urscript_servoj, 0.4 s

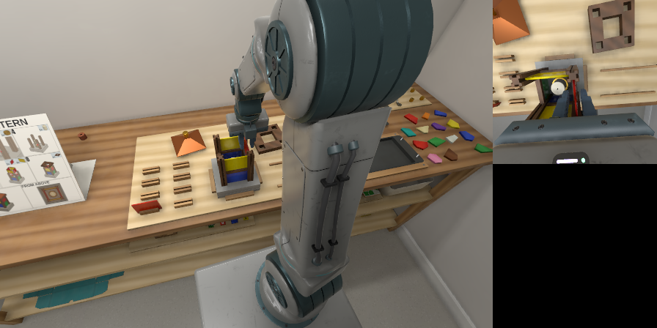R joints -13 8 -15 123 2 44 0, 457 -11 176, 9 -1 -100, -6 -100 1, 22. Torso joints 527. Camera -3 129 682, 59 -18 -78, -29 -96 0
servoj([-0.2185, 0.1338, -0.2580, 2.1550, 0.0351, 0.7647, 0.0014])
rq_move(204)
set_torso([0.527])

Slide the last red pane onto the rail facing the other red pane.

servoj([-0.2740, 0.0410, -0.2021, 2.0815, 0.0080, 0.9239, -0.0512])
